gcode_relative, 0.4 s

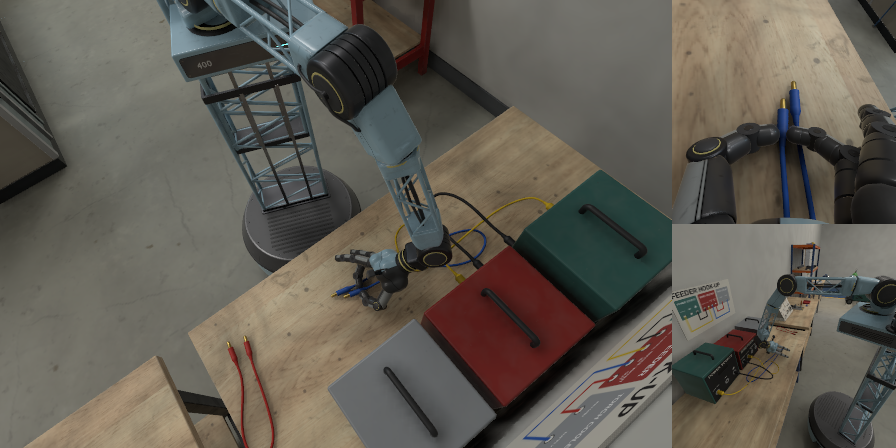R 662 174 874, -2 -69 -72, -99 -11 12, 7, tips 0 -18 159, 30 103 172, 0 13 161, -30 114 165. Base. Camera 1019 142 1952, -47 1 -88, 22 97 -11

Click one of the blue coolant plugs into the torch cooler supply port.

G91 G1 X4.9 Y-4.5 Z47.9 A0.0 B0.0 C4.5 S0.0
M100 (index) 0.0 -4.0 0.9
M100 (ring) 0.0 -7.2 4.6
